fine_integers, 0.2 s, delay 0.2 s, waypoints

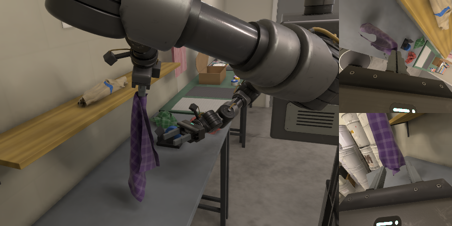R 468 16 195, 49 87 0, 87 -49 0, 51. L 490 145 420, 37 -41 -83, 25 -82 52, 2. Base. Camera 128 759 637, 38 -84 -38, -92 -38 -8
46826,1636,19464,-15832,-9214,-15776,5121,49017,14498,41955,25686,4683,4159,184,0,0,0

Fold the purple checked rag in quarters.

46563,2672,18698,-16077,-8586,-16435,5121,48950,14427,42142,24857,7888,3530,0,3,-1,-6
